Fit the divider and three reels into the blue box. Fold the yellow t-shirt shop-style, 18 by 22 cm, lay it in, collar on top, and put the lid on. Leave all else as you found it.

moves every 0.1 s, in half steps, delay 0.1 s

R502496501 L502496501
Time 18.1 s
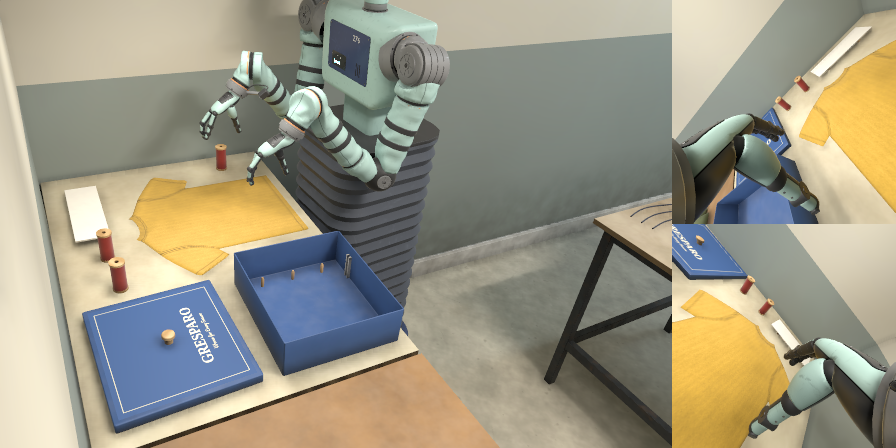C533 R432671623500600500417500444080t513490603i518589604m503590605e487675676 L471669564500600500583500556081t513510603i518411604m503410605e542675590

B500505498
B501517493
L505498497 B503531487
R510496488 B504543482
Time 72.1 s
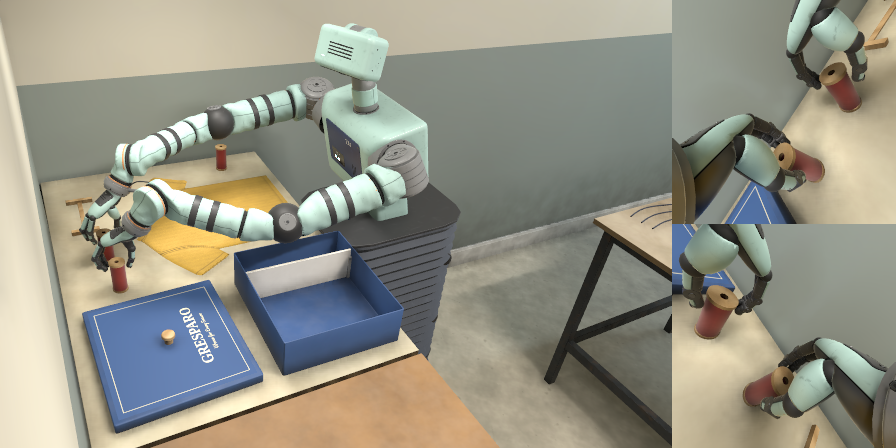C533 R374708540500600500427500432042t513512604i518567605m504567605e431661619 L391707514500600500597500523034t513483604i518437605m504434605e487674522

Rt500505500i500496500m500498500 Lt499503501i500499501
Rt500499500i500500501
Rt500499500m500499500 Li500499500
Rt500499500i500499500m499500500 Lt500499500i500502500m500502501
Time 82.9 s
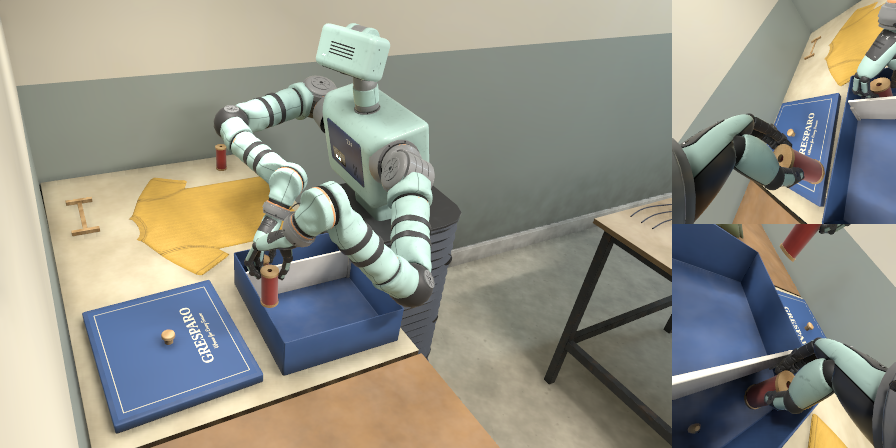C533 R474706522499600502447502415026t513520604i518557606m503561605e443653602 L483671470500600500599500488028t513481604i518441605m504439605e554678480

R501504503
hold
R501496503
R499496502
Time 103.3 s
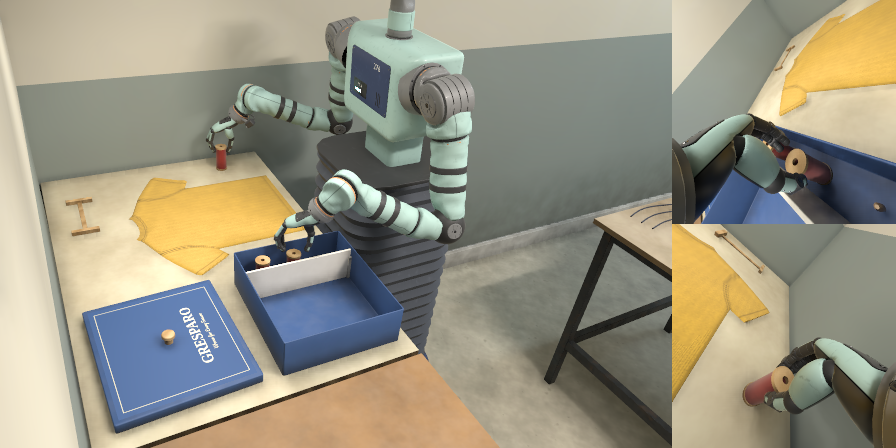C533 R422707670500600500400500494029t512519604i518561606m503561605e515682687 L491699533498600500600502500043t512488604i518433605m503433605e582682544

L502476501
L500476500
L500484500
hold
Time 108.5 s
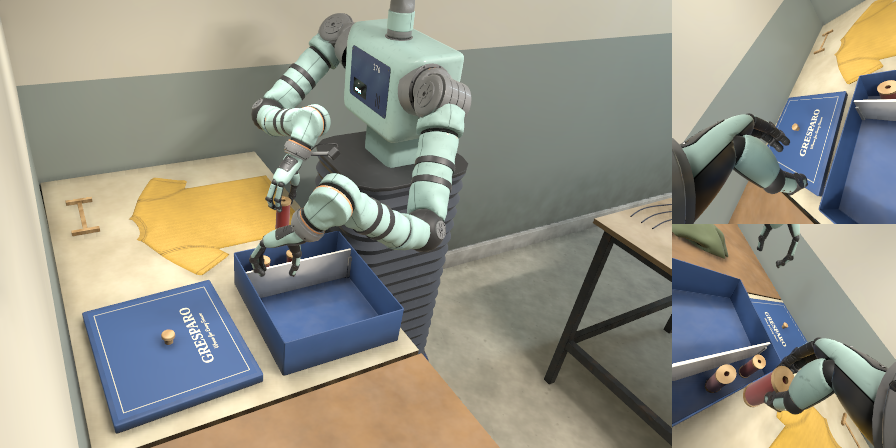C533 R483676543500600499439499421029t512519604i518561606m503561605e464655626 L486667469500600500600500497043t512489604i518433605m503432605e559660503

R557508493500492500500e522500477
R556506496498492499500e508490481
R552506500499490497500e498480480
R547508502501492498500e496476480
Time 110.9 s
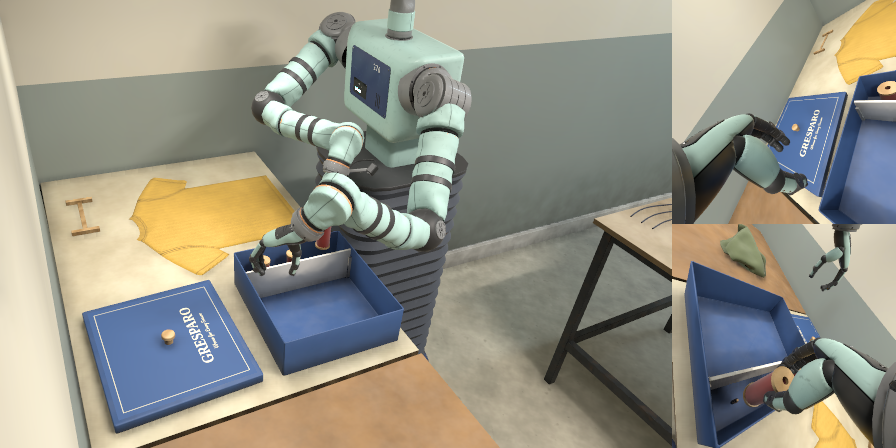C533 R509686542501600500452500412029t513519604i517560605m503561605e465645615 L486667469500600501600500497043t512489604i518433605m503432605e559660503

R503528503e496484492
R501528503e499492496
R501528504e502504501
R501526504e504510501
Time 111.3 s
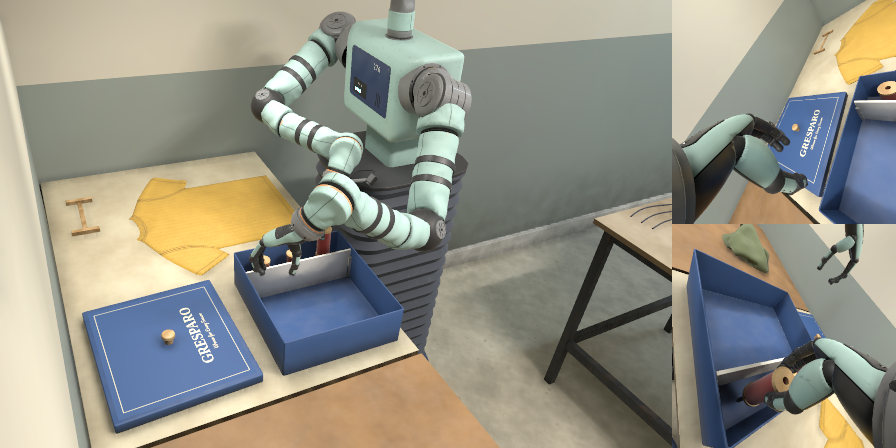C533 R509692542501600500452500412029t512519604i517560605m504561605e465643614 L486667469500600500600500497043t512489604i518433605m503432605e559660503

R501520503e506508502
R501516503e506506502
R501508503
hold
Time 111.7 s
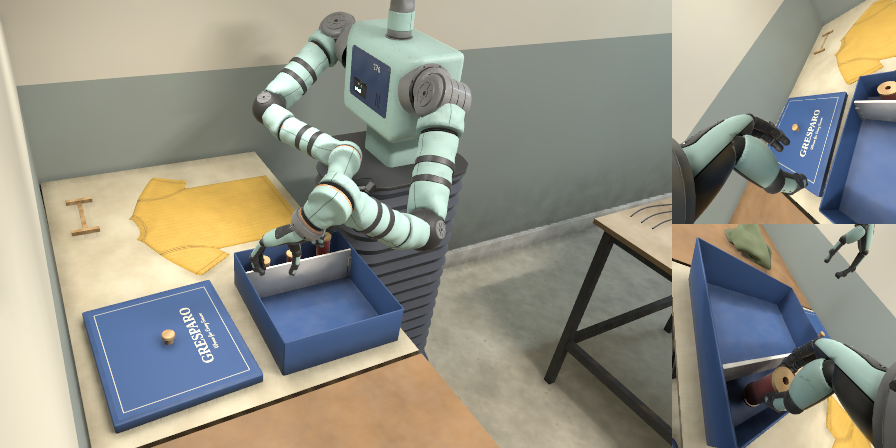C533 R509698542501600500452500412029t512519604i517560605m504561605e466645614 L486667469500600500600500497043t512489604i518433605m503432605e559660503

hold
hold
R499498504
hold
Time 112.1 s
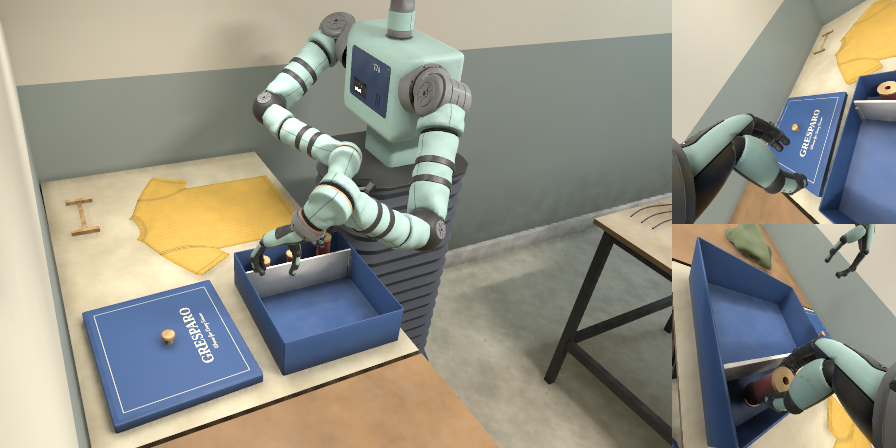C533 R509698542501600500452500412029t512519604i517560605m504561605e466645614 L486667469500600501600500497043t512489604i518433605m503432605e559660503

R501498503
R502500501
R501502503
R501504503
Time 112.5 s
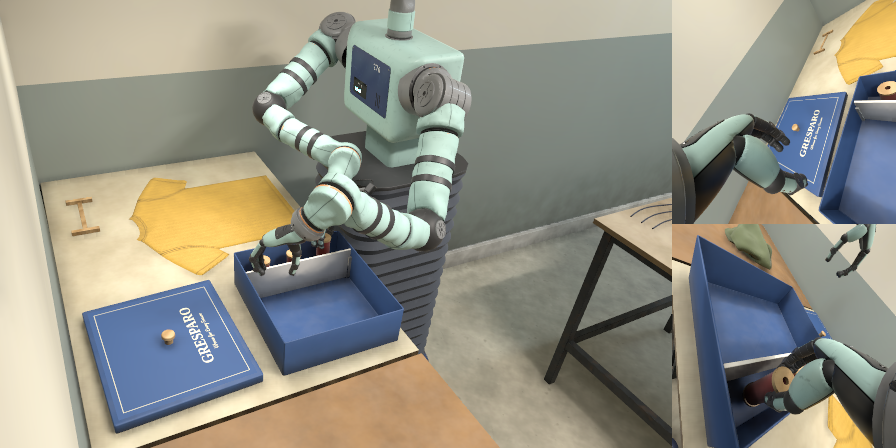C533 R509699542501600500452500412029t512519604i517560605m504561605e466646614 L486667469500600501600500497043t512489604i518433605m503432605e559660503

R501506503
R501506503
R501506504
R501506504
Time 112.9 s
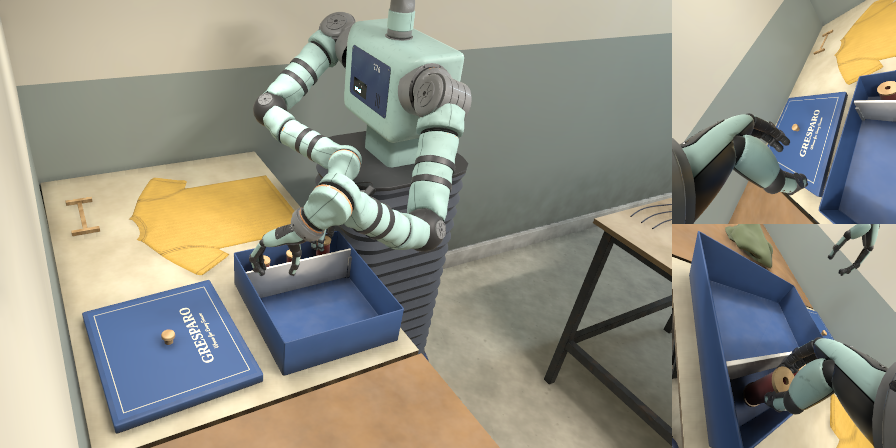C533 R509701542501600500452500412029t512519604i517560605m504561605e467646615 L486667469500600501600500497043t512489604i518433605m503432605e559660503

R499506502
R499506502
R501506503
R501506503
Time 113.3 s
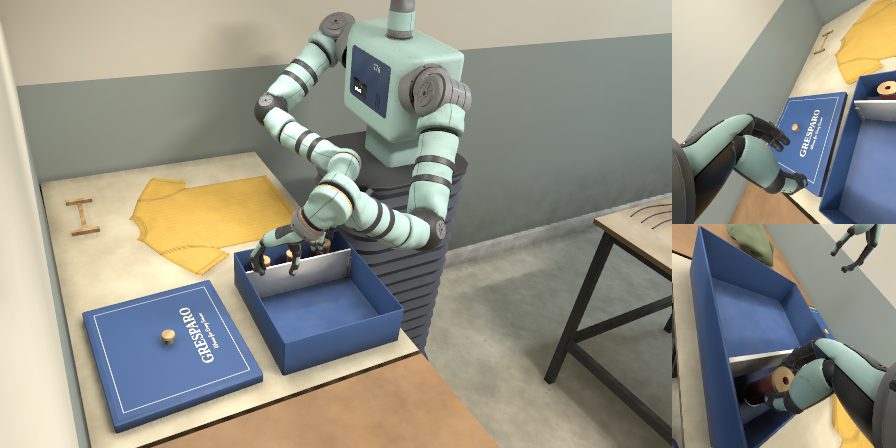C533 R509703542501600500452500412029t512519604i517560605m504561605e467647615 L486667469500600501600500497043t512489604i518433605m503432605e559660503

R501506503
R501504503
R499504502
R499506502
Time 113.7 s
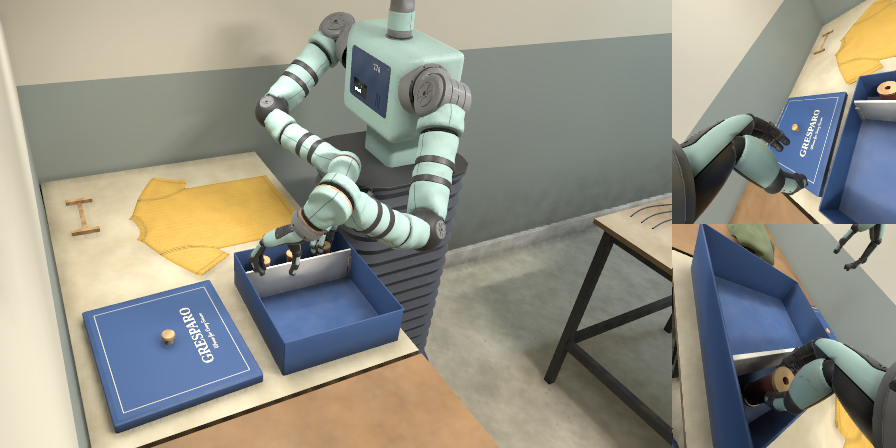C533 R509705542501600500452500412029t512519604i517560605m504561605e468648615 L486667469500600501600500497043t512489604i518433605m503432605e559660503

R501508504
R501506504
R501496503
hold
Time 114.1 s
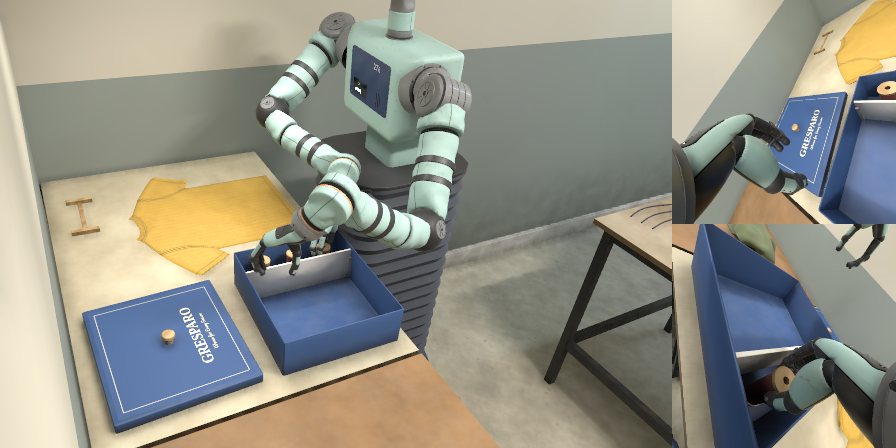C533 R509707542501600499452500412029t512519604i517560605m504561605e468649615 L486667469500600500600500497043t512489604i518433605m503432605e559660503

hold
hold
hold
hold
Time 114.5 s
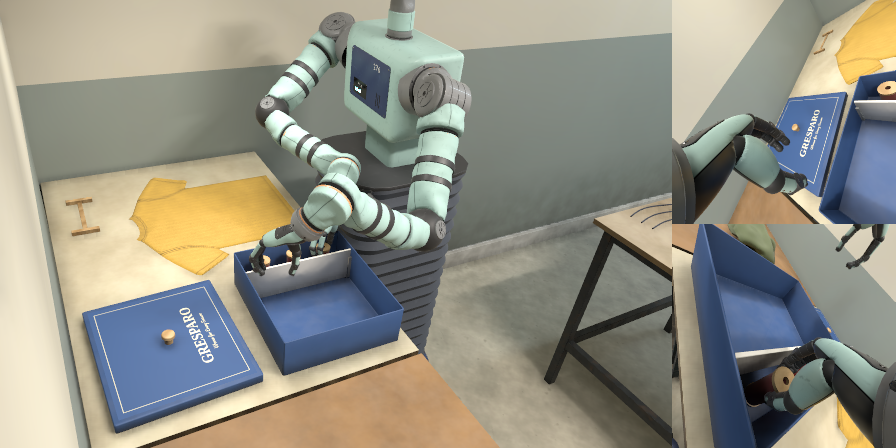C533 R509706542501600500452500412029t512519604i517560605m504561605e468649615 L486667469500600501600500497043t512489604i518433605m503432605e559660503

Rt501509498i501494499m499497499
Rt501504500i500497500m500499500
Rt500499500i499500500m501500500
R499498504t500499500i499501500m501501500
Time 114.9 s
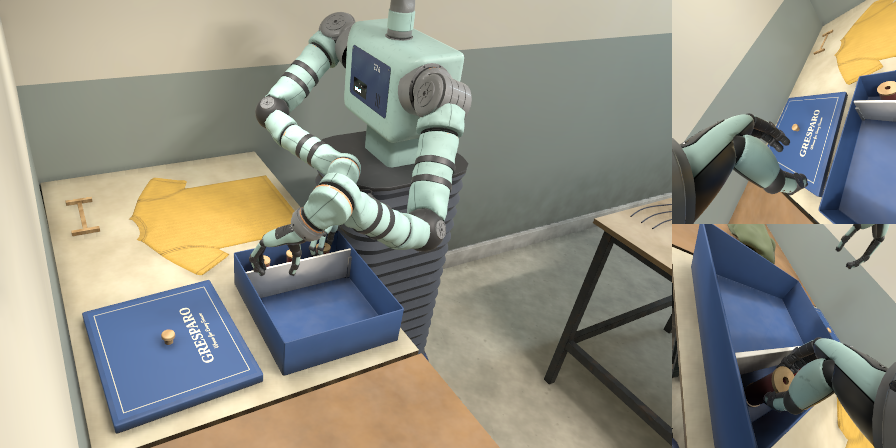C533 R509706542501600500452500412030t512518605i518561605m503562605e468649615 L486667469500600501600500497043t512489604i518433605m503432605e559660503

Rt500499500i500502500m500502500
hold
hold
Rt500498500i500502500m500502500
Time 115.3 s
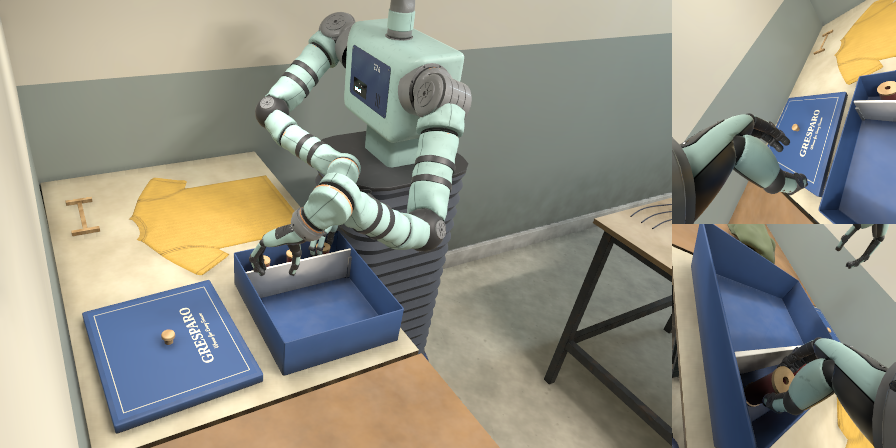C533 R509706542501600500452500412033t512517605i517562606m504563605e468649615 L486667469500600501600500497043t512489604i518433605m503432605e559660503

hold
Rm500501500
Ri500500499m500499500
Rt500497500i500502500m500502500
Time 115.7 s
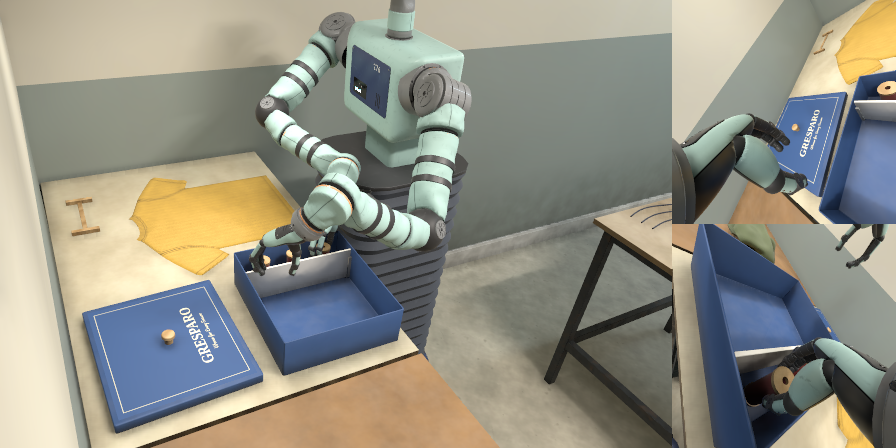C533 R509706542501600500452500412037t512515605i517564606m504565605e468649615 L486667469500600501600500497043t512489604i518433605m503432605e559660503

hold
hold
hold
hold
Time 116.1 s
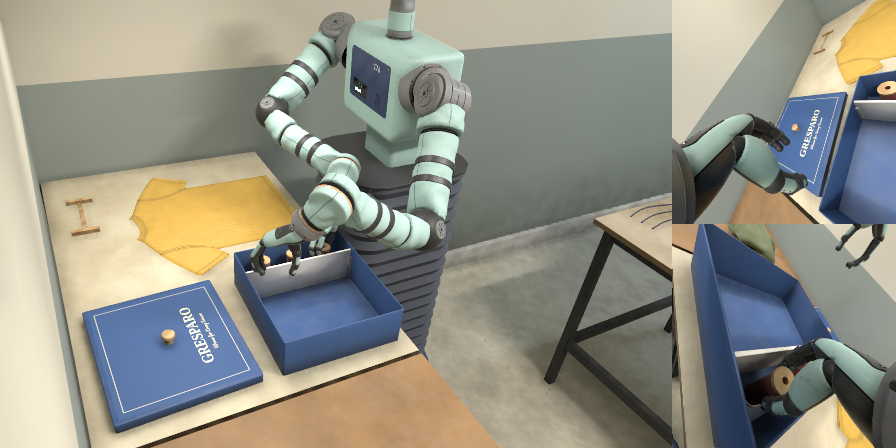C533 R509706542501600500452500412041t512513605i517566605m504567605e468649615 L486667469500600501600500497043t512489604i518433605m503432605e559660503

hold
R501488503
R501478503
R501472504
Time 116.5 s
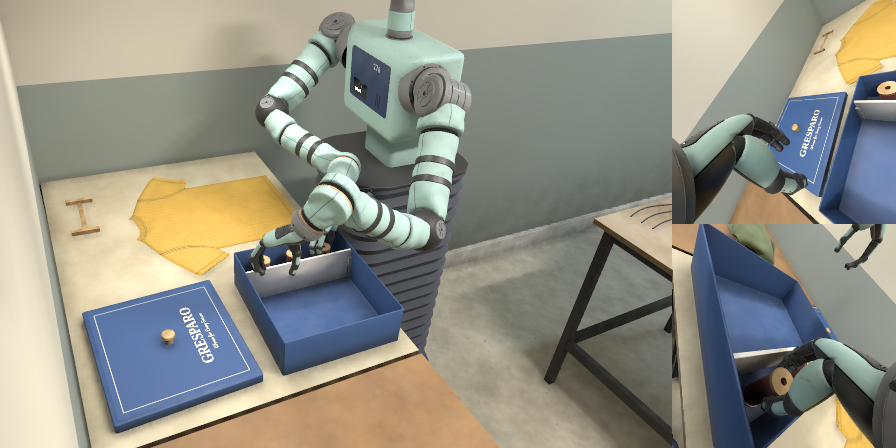C533 R509706542501600499452500412041t512513605i517566606m504567605e468649615 L486667469500600501600500497043t512489604i518433605m503432605e559660503

R499470504
R501472503
R501472503m500499500
R495464503
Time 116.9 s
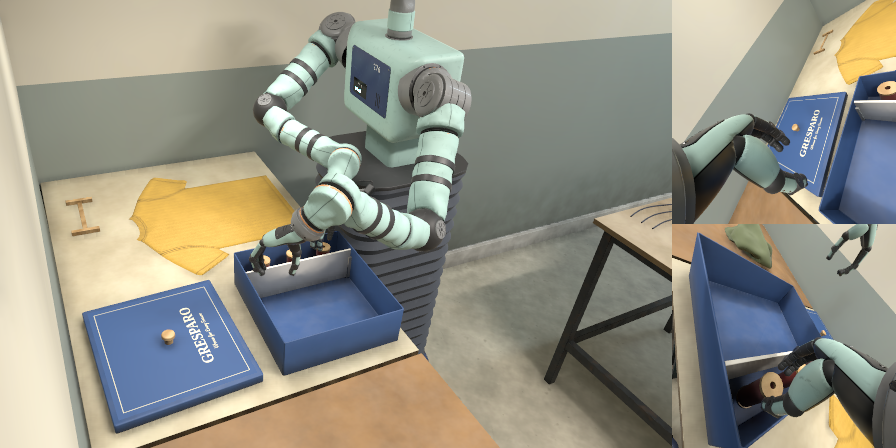C533 R509699542501600499452500412041t512513605i517566606m504567605e466647615 L486667469500600501600500497043t512489604i518433605m503432605e559660503

R487454507t501500500
R482450509e479476502
R482452509e479474502
R489464507
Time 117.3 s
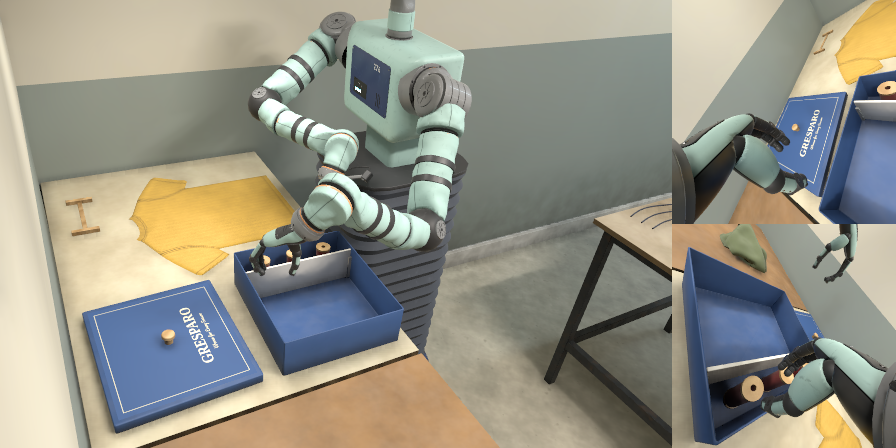C533 R506691543501600499452500412041t513512605i517566606m504566605e463643616 L486667469500600501600500497043t512489604i518433605m503432605e559660503

R496484505
hold
hold
B498499497
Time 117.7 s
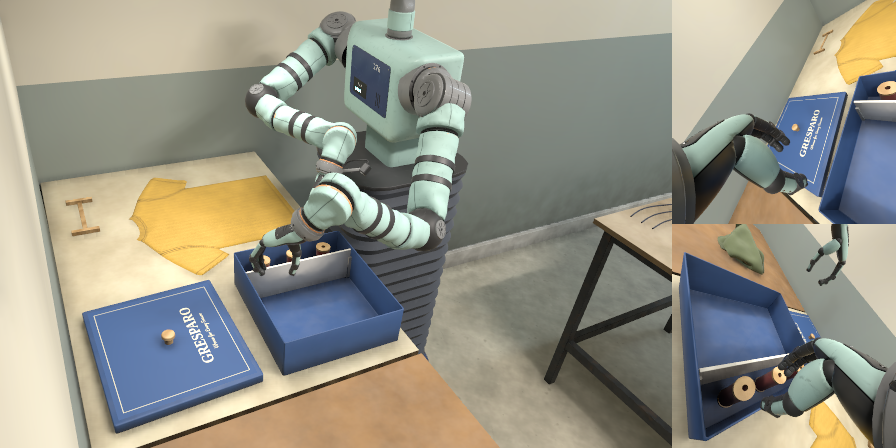C533 R505687544501600499452500412041t513512605i517566606m504566605e461641616 L486667469500600501600500497043t512489604i518433605m503432605e559660503

B491492486
B480482469
B472475457
B471473454
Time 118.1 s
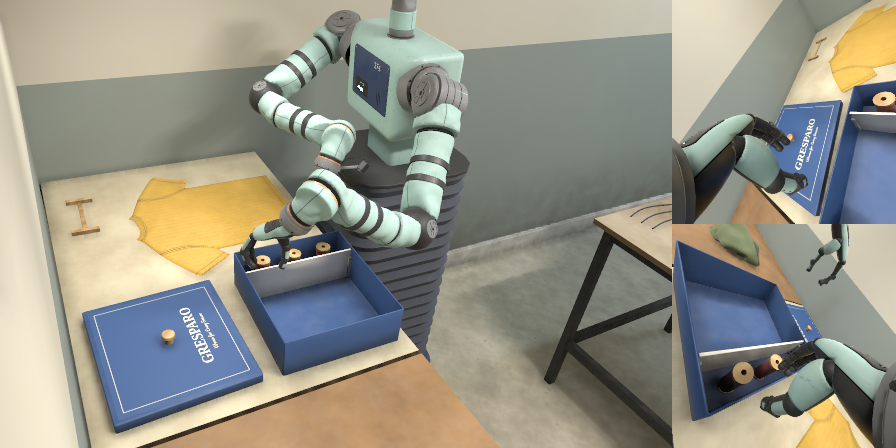C533 R503688552501600500446501416041t513512605i517566606m504566605e463641626 L479668479500600501600500491043t512489604i518433605m503432605e556660508

B476478463
B487488480
hold
hold
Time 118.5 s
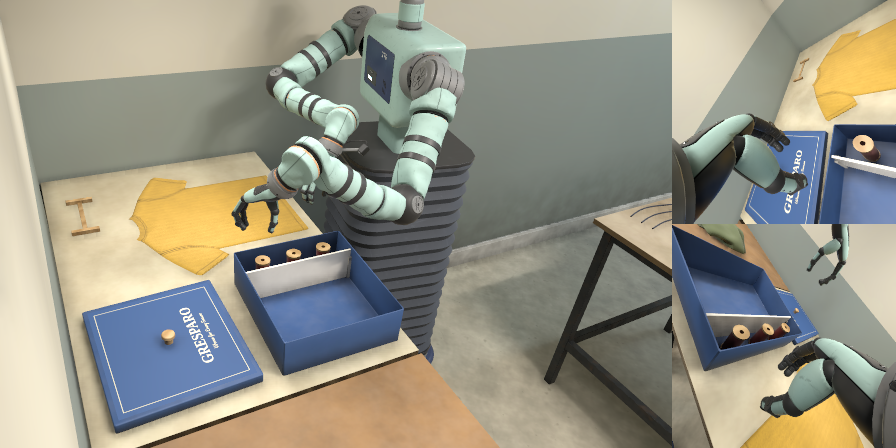C533 R502686572500600498439499421041t513512605i517566606m504566605e470641647 L472665502500600499598500482043t512489604i518433605m503432605e549660521

hold
hold
hold
hold
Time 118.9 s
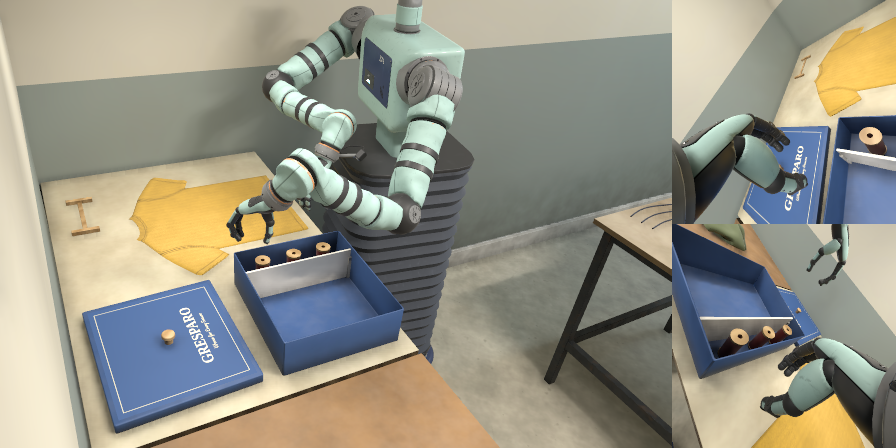C533 R501687567501600500439500421041t513512605i517566606m504566605e469641647 L471668497500600501598500482043t512489605i518433605m503432605e549660520

hold
hold
hold
hold
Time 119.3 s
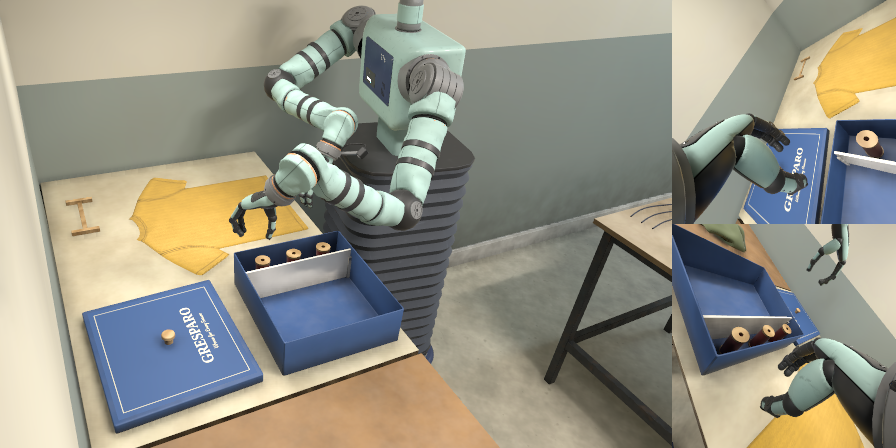C533 R502687569501600499439500421041t513512605i517566606m504566605e469641647 L472667498500600501598500482043t512489604i518433605m503432605e549660520

R502496507500498500500
R505496512503492499500e502510507
R505496516509484497500e504522514
R504496520514474494500e506532523
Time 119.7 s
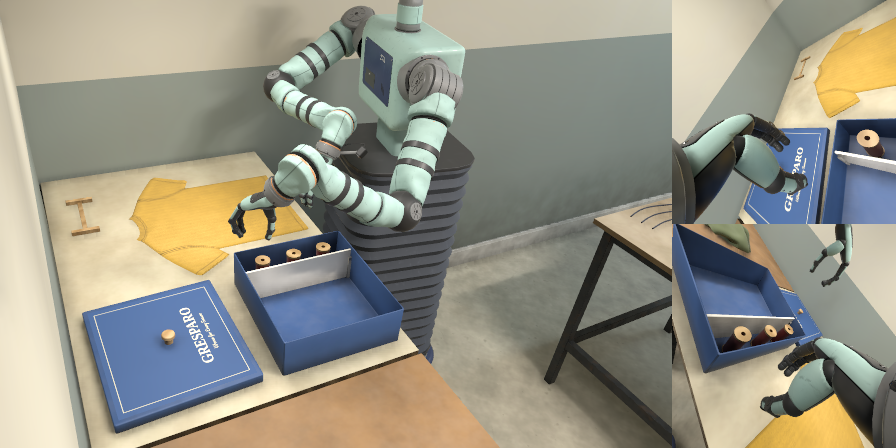C533 R502687570501600502442502418041t513512605i517566606m504566605e469642648 L472667498500600500598500482043t512489604i518433605m503432605e549660520

R503496524515464492500e509542532
R499494529514456490500e514550542
R495494536509450490500e520554550
R488496540503444490500e525556556
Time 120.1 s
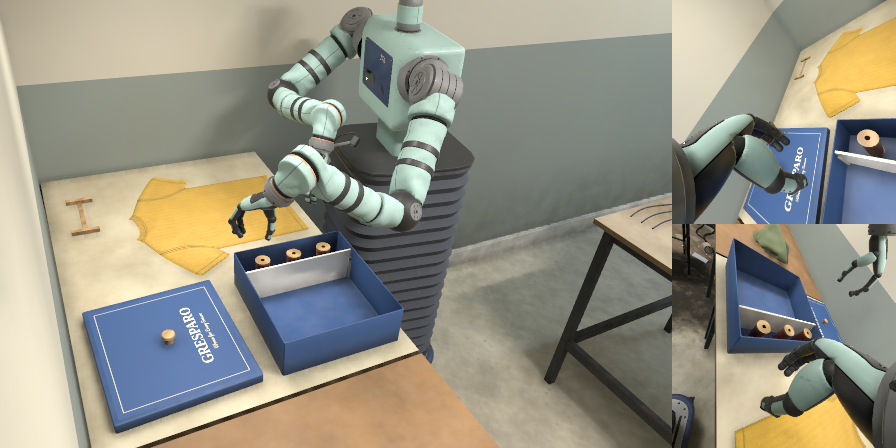C533 R502686575506599514469515406041t513512605i517566606m504566605e471651655 L471667498500600501598500482043t512489605i518433605m503432605e549660520

R481498542498442493500e528558557
R476500545491444495500e533554556
R474502544486448498500e535548555
R472504544485456502500e535540549
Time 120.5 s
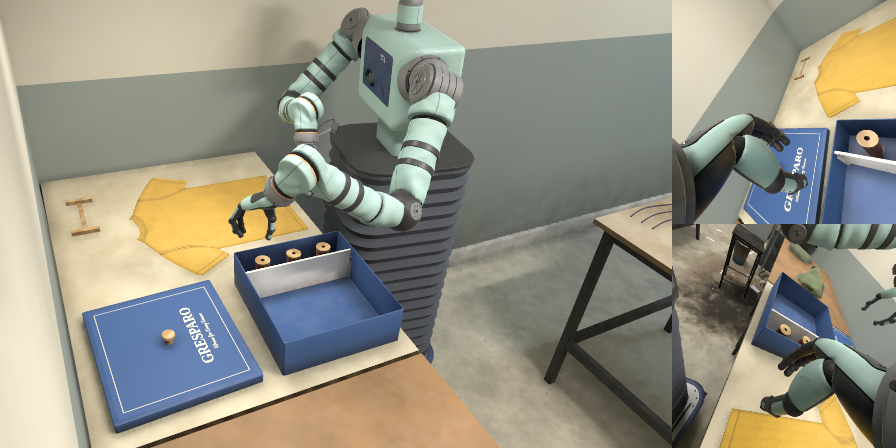C533 R498686583506599513507513401041t513512605i517566606m504566605e478664668 L472667498500600501598500482043t512489604i518433605m503432605e549660520

R474506538484464505500e531532541
R478504531486472506500e526522531
R487502521491482503500e517514520
R494502513495490503500e508506509
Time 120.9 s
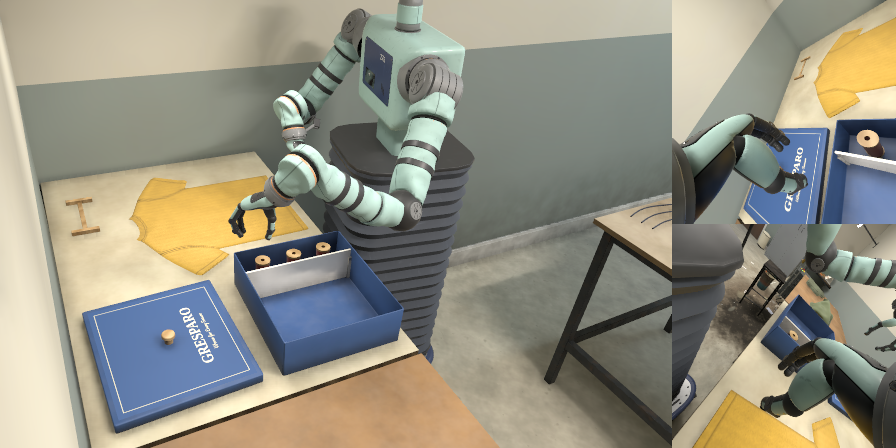C533 R492688591501600502535501406041t513512605i517566606m504566605e485671678 L472667498500600501598500482043t512489604i518433605m503432605e549660520

hold
hold
hold
L495496509500502500500
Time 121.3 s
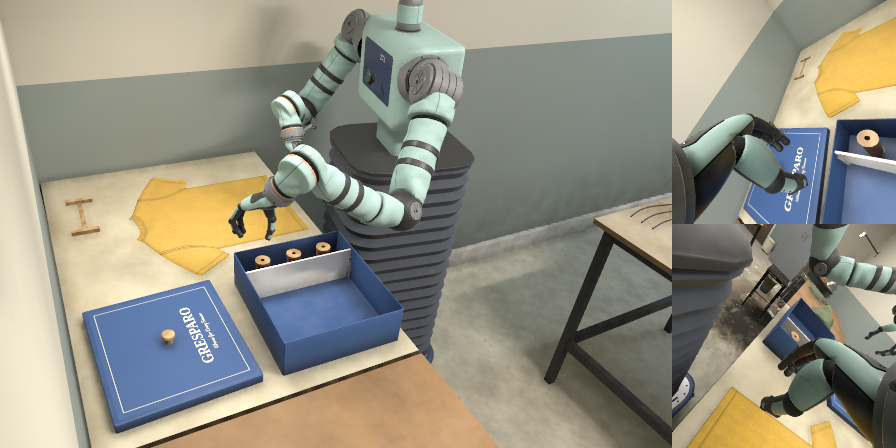C533 R491688592500600500539500408041t513512605i517566606m504566605e486672679 L472667498500600501598500482043t512489605i518433605m503432605e549660520

L477500528502512501500e486494498
L450506554505524504500e474486496
L428510578507532504500e461480496
L415516599507540504500e449472497
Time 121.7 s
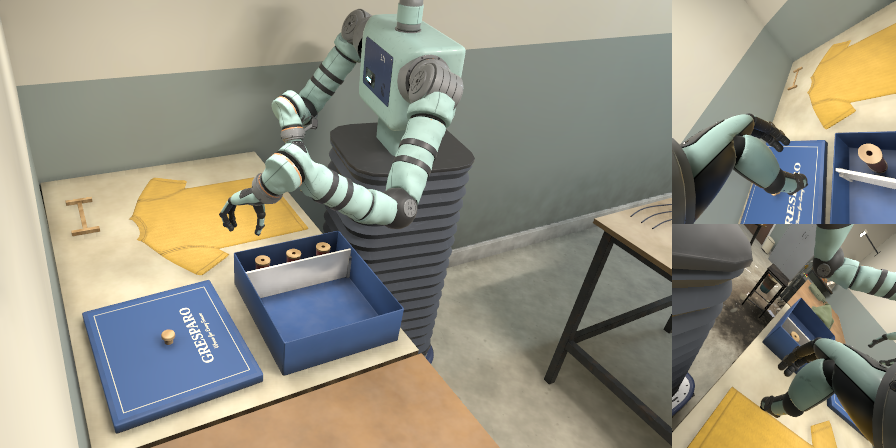C533 R491688592500600500539500408041t513512605i517566606m504566605e486672679 L463669506499600503595502469043t512489604i518433605m503432605e546658520

L413526611508542502500e442466497
L419532611508540502500e440458498
L430538598504536501500e444454499
L443542575499528502500e446454500
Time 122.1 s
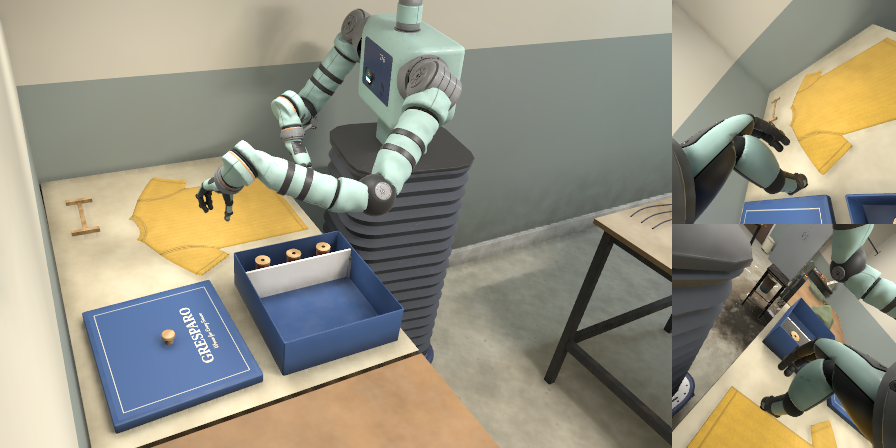C533 R491688592500600500539500408041t513512605i517566606m504566605e486672679 L445676530501600508581504442044t512489604i518433605m503432605e534650519

L455544551495520503500e453458502
L467538525492512504500e462460501
L475530507491506503500e470464501
L482520497491502503500e478474504
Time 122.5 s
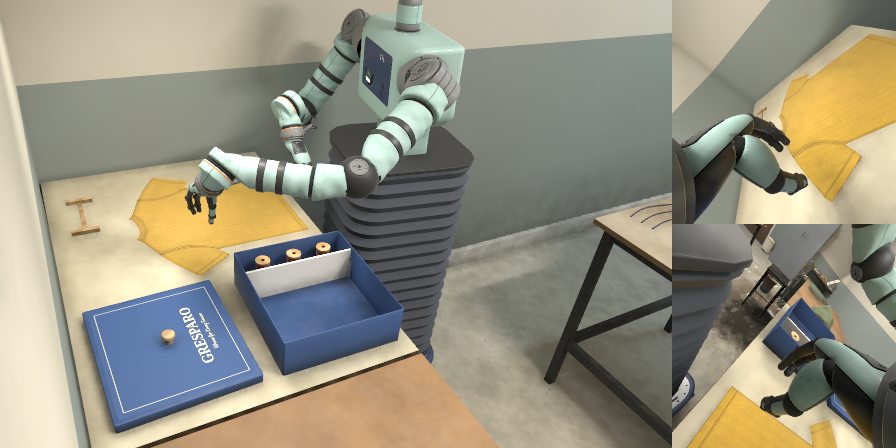C533 R491688592500600500539500408041t513512605i517566606m504566605e486672679 L435686538501600504573502431043t512489604i518433605m503432605e523640519

L491510495493502502500e487486502
Le493494502
hold
hold
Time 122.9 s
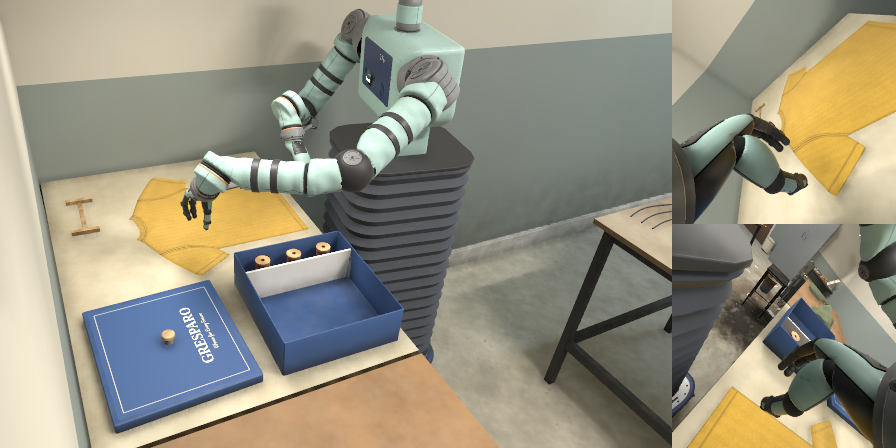C533 R491688592500600500539500408041t513512605i517566606m504566605e486672679 L433688537500600500572500430043t512489604i518433605m503432605e520637520

hold
hold
R501504503e475492507 L501504503e497514503
R501518503e447490515 L501520503e499534504
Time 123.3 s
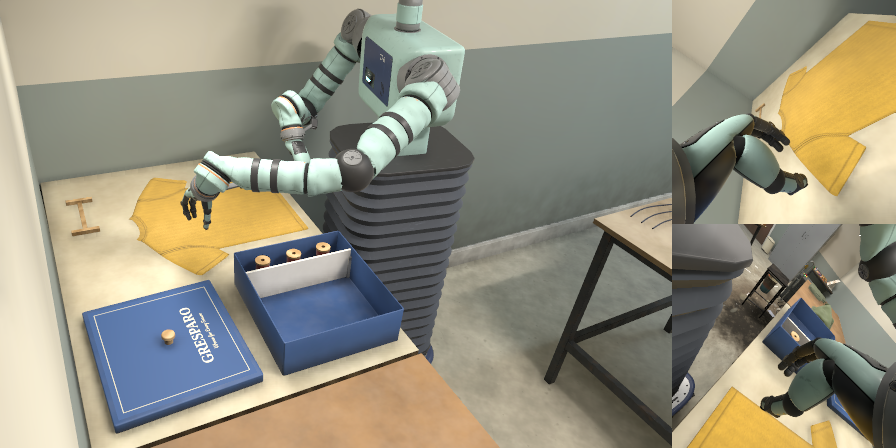C533 R491688592500600500539500408041t513512605i517566606m504566605e486672679 L433688537500600500572500430043t512489604i518433605m503432605e520637520

R499534502501500498500e439498515 L501536503e497552501
R499546502e442506511 L499546502e497560501
R499550502e451510508 L499550502e497560501
R501540503e461514505 L502542501500500500500e499552497
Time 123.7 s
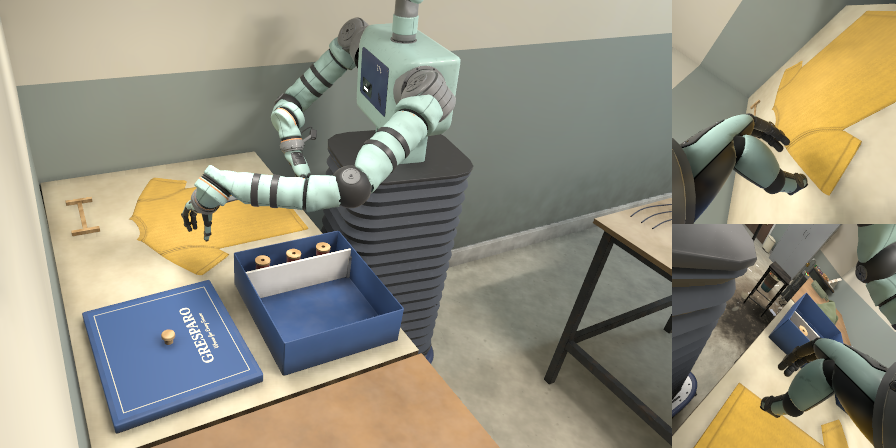C533 R491698592500600501539500408041t513512605i517566606m504566605e474672682 L433698537500600500572500431043t512489604i518433605m503432605e520647520

R504532501e466518500 L504534501e497548495
R504534501e469520499 L503532503e497548495
R501536503e469518499 L501534503e496546492
R499534502e465518498 L501534503e496546492
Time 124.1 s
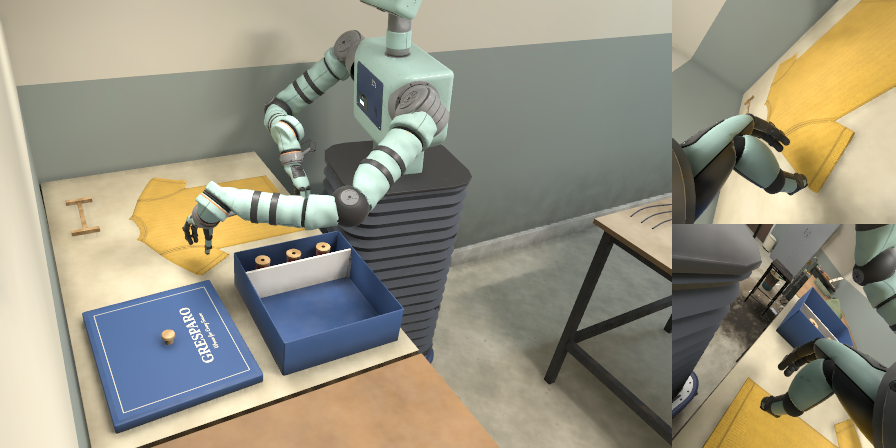C533 R491707592500600500539500408041t513512605i517566606m504566605e467676683 L433707537501600500572500431043t512489604i518433605m503432605e520659519

R499534502e464514495 L501532503e497546491
R501526503e461508492 L501524503e497542489
R501512503e461494492 Le497530489
R502500501499500502500e475486494
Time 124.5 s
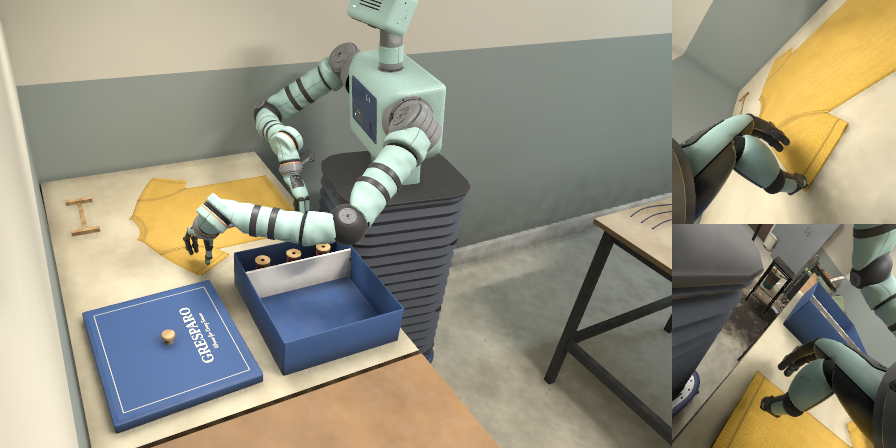C533 R491714592501600500539500408041t513512605i517566606m504566605e459679682 L433715538501600500572500431043t512489604i518433605m503432605e521668516

Re492488498
L504496501
hold
R501498503
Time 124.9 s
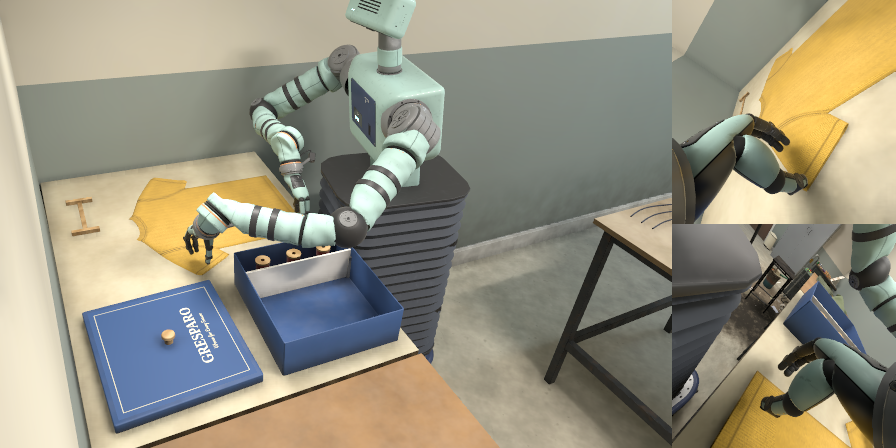C533 R491714592499600500539500408041t513512605i517566606m504566605e455677681 L433714537500600500572500430043t512489604i518433605m503432605e521670515

Re515522505
Re544558505
Re566578502
Re579582495 L503496503
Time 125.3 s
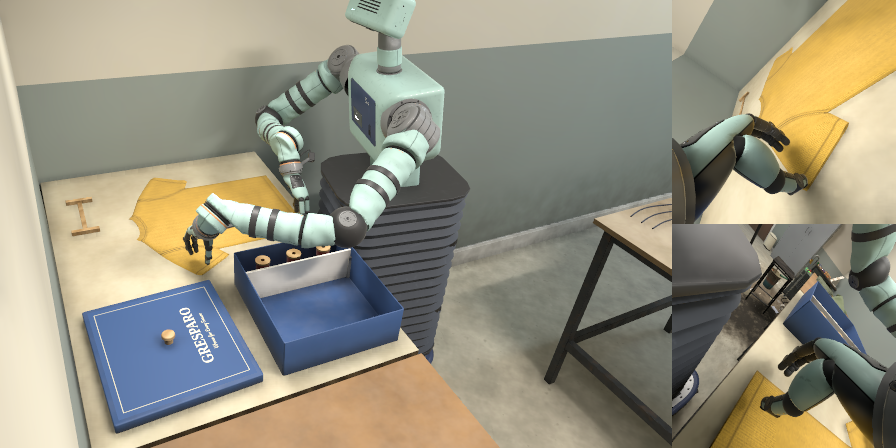C533 R491714592500600500539500408041t513512605i517566606m504566605e460683681 L433714537501600500572500430043t512489604i518433605m503432605e521670515

Re588576487
Re592568480
Re582552477
R501500503
